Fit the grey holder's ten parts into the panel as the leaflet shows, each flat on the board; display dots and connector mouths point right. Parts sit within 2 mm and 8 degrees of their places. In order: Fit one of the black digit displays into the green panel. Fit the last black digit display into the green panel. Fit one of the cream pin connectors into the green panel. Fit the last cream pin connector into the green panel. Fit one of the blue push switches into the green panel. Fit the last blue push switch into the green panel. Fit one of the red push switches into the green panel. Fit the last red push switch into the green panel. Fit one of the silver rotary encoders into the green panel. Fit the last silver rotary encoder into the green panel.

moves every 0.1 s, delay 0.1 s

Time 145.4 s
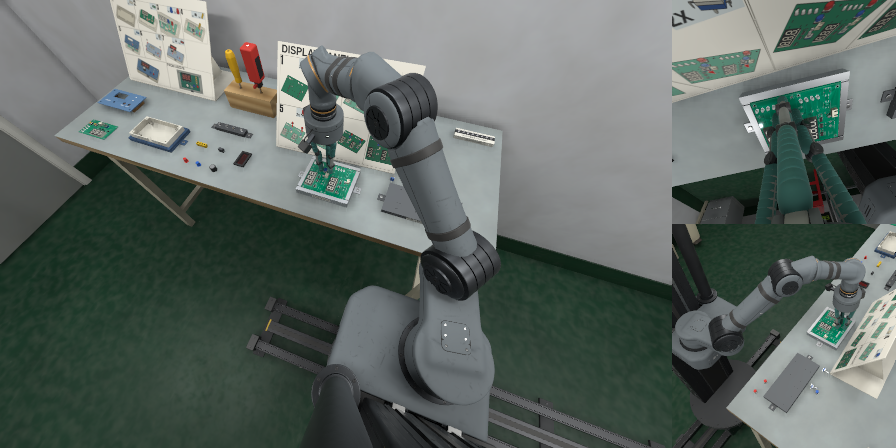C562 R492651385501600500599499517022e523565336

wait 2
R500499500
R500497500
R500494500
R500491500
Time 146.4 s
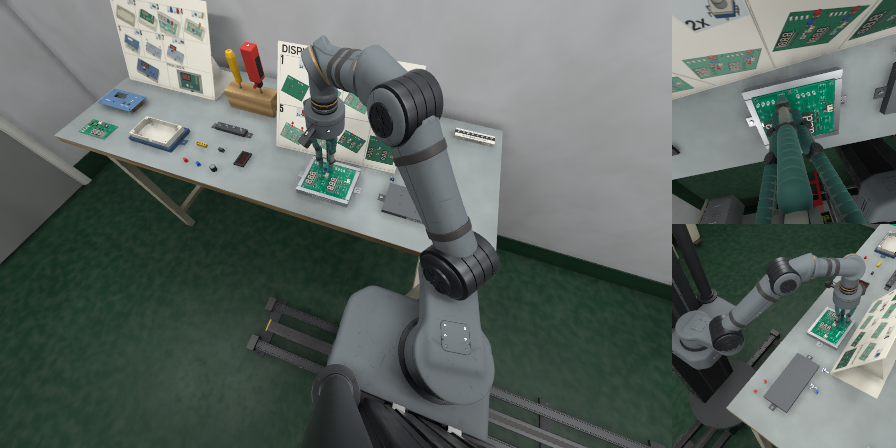C562 R494645384499600505598500518022e527560332

R532478492522489506500
R541481489525485505500
R549485488521482500500
R554489488515481494500
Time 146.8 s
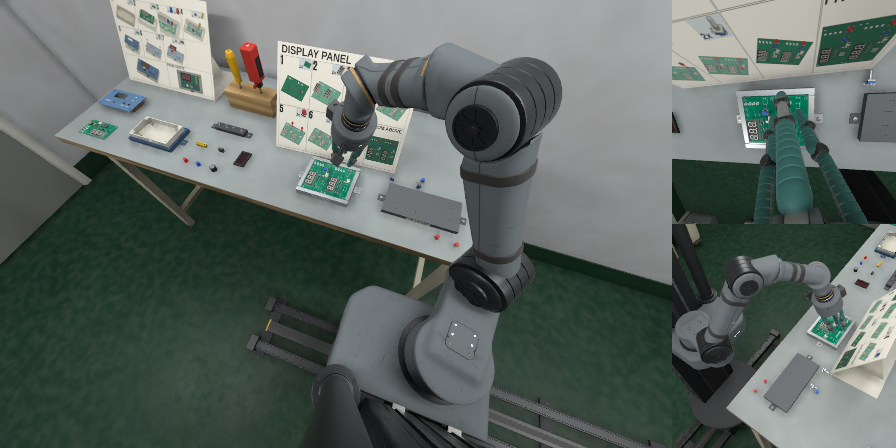C562 R510636381489592538592495538041e551545309

R556494490509481489500
R558498490505481487500
R558500490503482486500
R558502490503482487500
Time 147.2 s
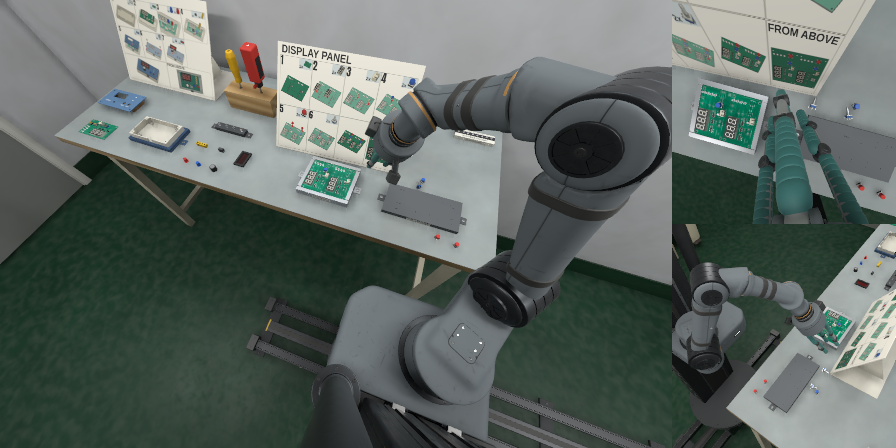C562 R536635376493589545575475561041e566541297

R558505490502482490500
R556508490501482493500
R546509492501485498500
R535510495502488502500
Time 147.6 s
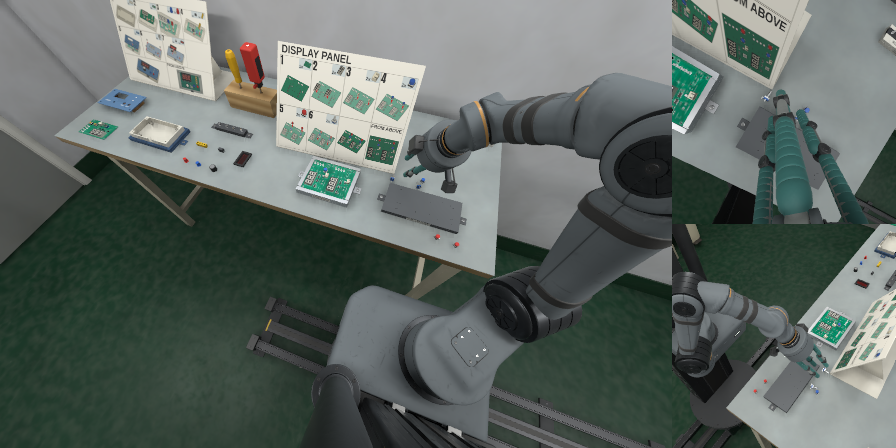C562 R559638371489588546554467577041e578540289

R530510496502489504500e524511492
R526511496503491504500e521513494
R520514496503493505500e517513499
R511514499e511512501
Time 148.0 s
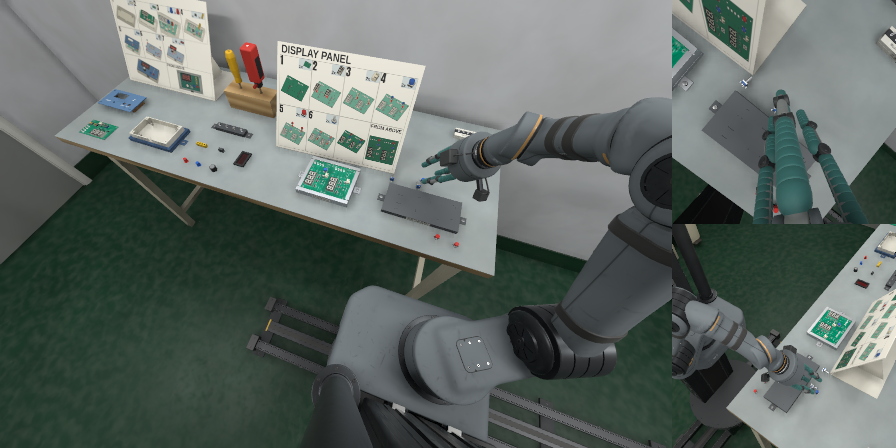C562 R570643369477585547546467582041e586545287

R505511500
R502506499500500501500
R500503500
R500502500
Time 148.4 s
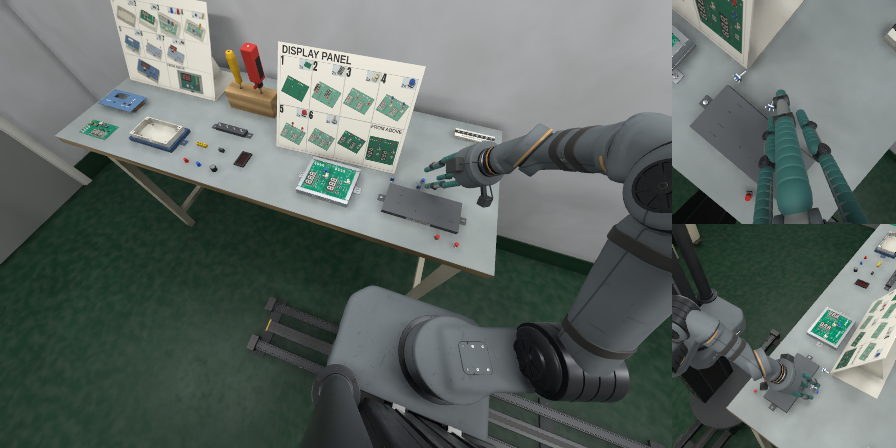C562 R572647369476585547546467583041e588548288

hold
hold
hold
hold
R500497500499502501500
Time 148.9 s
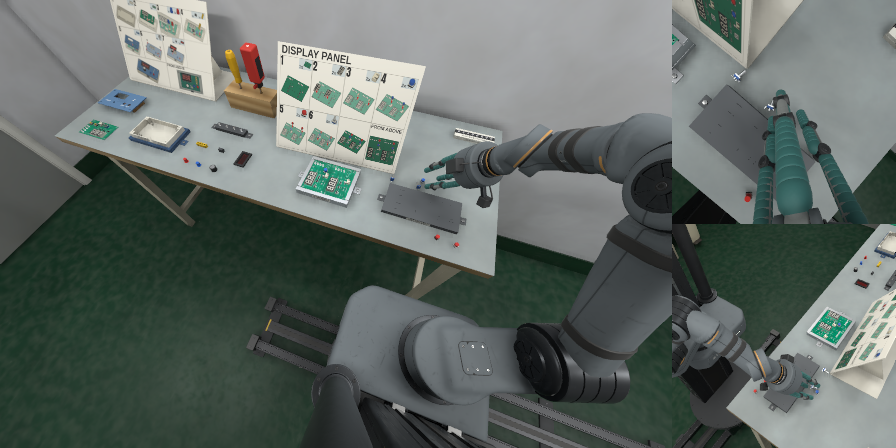C562 R572647369476585547546467583041e588548288

R500494501498505503500
R500494501493514509500
R500494502488524514500
R500495503484531517500
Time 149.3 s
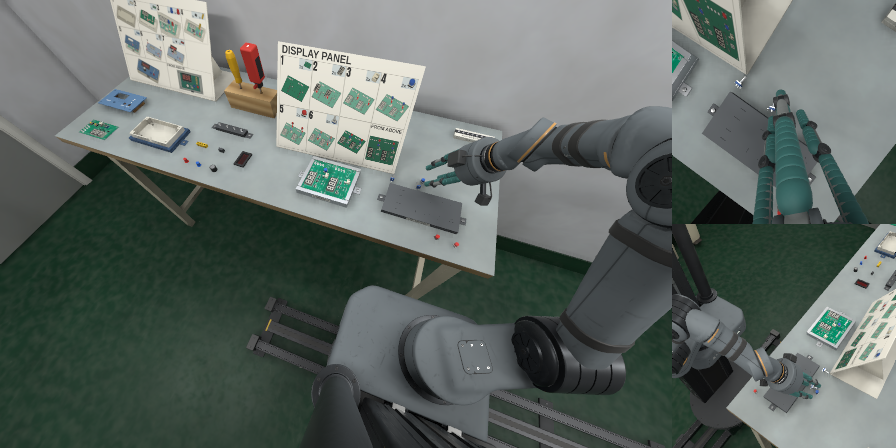C562 R572644370474586543566483573041e588546289

R500497502482535519500
R500497502481538519500
R501498502481539518500
R500499503481539517500
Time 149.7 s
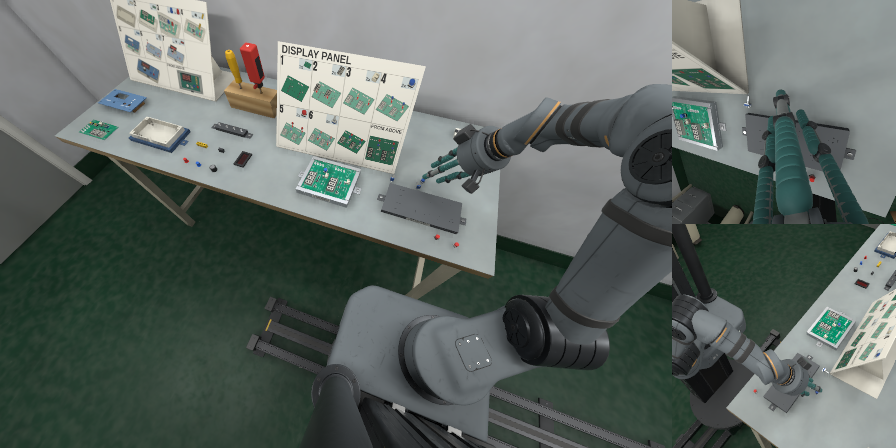C562 R572643370471589534594521526041e588545295

R500499502480539516500
R500499502479539515500
R500499503479539514500
R500499503479539512500
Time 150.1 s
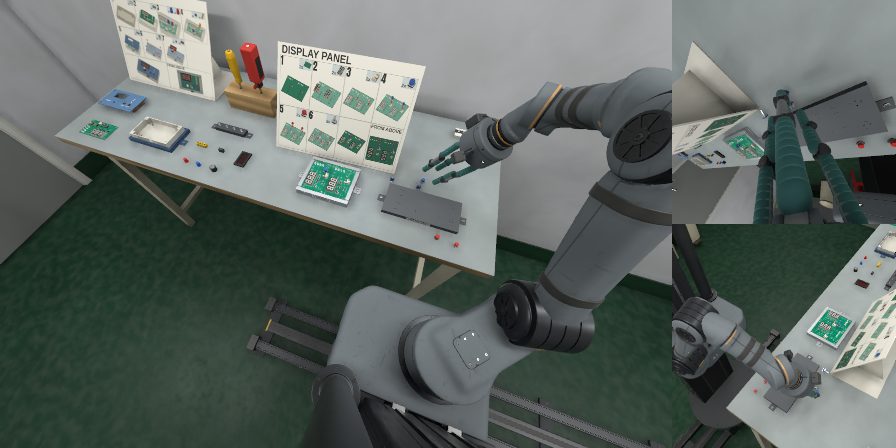C562 R572642371467591524583540461041e588546303

R501500502478539511500
R500500502478540510500
R500500503477540509500
R500500502477540508500
